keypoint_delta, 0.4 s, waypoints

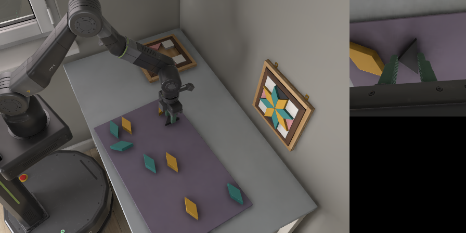R -20 1136 855, 0 100 0, 51 0 -86, 33. Base. Camera 1169, 0 80 60, 100 0 0

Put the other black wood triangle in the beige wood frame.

R503467576514501468488501531 B500500500
